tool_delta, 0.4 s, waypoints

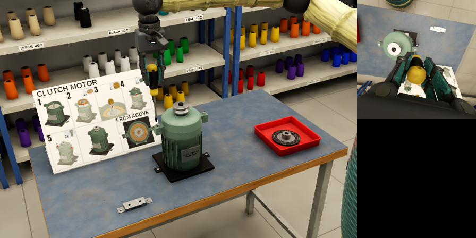R -95 514 1114, 0 100 0, -96 0 -29, 31. Base. Camera 882, -2 52 86, 100 3 0

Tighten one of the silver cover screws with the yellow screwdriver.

R499495501500500428470 B500500500
